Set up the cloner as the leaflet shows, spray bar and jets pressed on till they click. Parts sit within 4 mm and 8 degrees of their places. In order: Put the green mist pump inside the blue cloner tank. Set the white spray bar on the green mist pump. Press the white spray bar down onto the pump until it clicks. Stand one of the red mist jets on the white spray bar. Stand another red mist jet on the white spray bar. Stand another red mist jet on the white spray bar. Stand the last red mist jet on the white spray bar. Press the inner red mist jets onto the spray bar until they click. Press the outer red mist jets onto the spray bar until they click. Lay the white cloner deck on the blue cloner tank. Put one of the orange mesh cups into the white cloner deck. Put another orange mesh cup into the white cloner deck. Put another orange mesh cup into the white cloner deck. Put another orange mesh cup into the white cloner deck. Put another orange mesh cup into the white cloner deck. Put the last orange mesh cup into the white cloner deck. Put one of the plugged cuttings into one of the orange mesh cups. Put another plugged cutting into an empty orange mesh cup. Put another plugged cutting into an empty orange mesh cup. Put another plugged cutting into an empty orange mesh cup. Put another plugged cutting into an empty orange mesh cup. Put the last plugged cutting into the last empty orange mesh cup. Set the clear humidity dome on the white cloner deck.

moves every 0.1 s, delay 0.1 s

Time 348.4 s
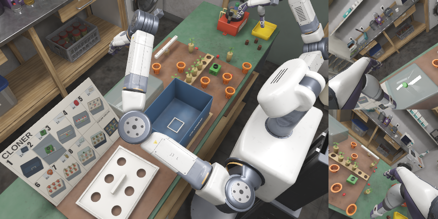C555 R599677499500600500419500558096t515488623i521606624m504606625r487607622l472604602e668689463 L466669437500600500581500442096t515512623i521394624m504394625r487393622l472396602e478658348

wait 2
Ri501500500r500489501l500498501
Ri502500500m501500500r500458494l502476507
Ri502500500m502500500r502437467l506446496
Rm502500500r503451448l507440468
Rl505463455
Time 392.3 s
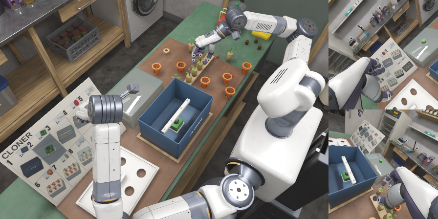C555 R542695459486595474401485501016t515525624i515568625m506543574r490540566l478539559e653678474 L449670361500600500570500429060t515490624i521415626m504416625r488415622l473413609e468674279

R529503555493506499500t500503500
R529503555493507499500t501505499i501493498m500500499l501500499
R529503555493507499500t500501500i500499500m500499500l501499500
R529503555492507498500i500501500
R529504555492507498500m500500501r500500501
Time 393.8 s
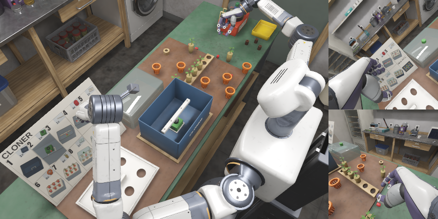C555 R579720527476581446407498538011t515528624i516565625m506544575r490540566l479539560e651682474 L449670361500600500570500429060t515490624i521415626m504416625r488415622l473413609e468674279

R500562498497503499500
R499558496498503499500
R498538496
hold
hold
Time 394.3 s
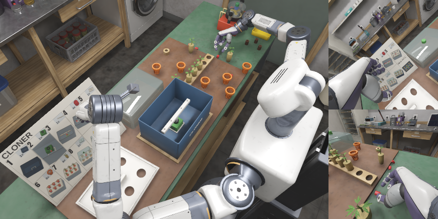C555 R579745526474579444409500542011t515528624i516565625m506544575r490540566l479539560e649685476 L449670361500600500570500429060t515490624i521415626m504416625r488415622l473413609e468674279

R500499500
hold
hold
R499510496
R498518492500501500500
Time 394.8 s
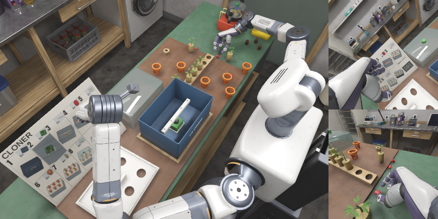C555 R579745526474579444409500542011t515528624i516565625m506544575r490540566l479539560e649685476 L449670361500600500570500429060t515490624i521415626m504416625r488415622l473413609e468674279

R498519491
R498513494
R498507497
hold
hold
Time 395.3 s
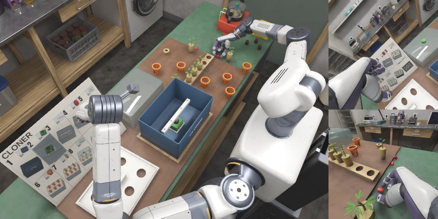C555 R578751523474579445410500543011t516528624i516565625m506544575r490540566l479539560e650686475 L449670360500600500570500429060t515490624i521415626m504416625r488415622l473413609e468674279

Ri499501500
hold
Rt499504500i500497500
hold
Ri500496500
Rt498504500i500496500
Rt498504500i500496500
Rt498504500i500495500
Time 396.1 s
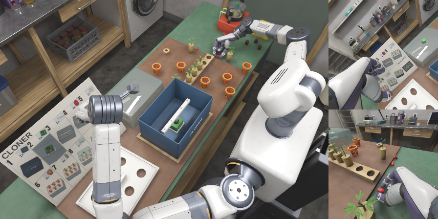C555 R578751523474579445410500543006t516532625i516561625m506544575r490540566l479539560e650686475 L449670360500600500570500429060t515490624i521415626m504416625r488415622l473413609e468674279

Rt499505500i501495500
Rt498502500i500498500
Rt499505498i501495498m500500499r500500499l500501499
Rt499510497i501491497m500500497r500500497l500500497
R501494502i501492497
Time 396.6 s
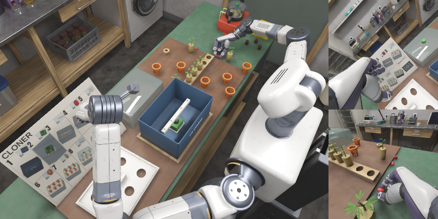C555 R578751523474579445410500543003t517533625i516558625m506544574r490540566l479539559e650686475 L449670360500600500570500429060t515490624i521415626m504416625r488415622l473413609e468674279

R503476507501499501500t499510497m500500497r500500497l501500497
R503457508503497503500t500508498m500500497r500500497
R502445505505494504500t501505499i501496499m500500497r500500497l501501498
R501440500506492505500m500500497l500501498
R499439498507491506500m500500497r500501498
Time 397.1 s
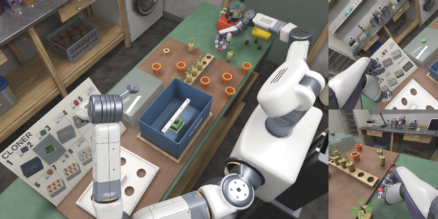C555 R579734526474581447408495538002t516534625i516558625m506544569r490540561l479540555e653684474 L449670361500600500570500429060t515490624i521415626m504416625r488415622l473413609e468674279

R496442493508490507500m500500499
R492446485509489508500
R488454476510487509500
R484464469511486510500
R482475464512486510500
